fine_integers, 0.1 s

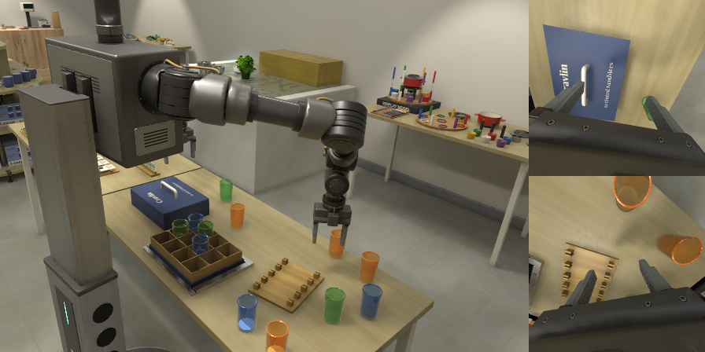R 472 -451 932, 0 1 -100, 62 -78 -1, 76. L 459 281 996, 0 0 -100, 98 -18 0, 110. Base. Camera -519 -1025 1654, 69 59 -41, 67 -74 4
47214,-45069,93229,-29557,-10342,-5,7596,45935,28103,99574,24081,20150,1,11000,0,0,0

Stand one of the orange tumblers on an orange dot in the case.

50886,-49946,93109,-29610,-10361,-29,7596,45966,28176,99511,24081,20151,-7,11000,-7,-1,1
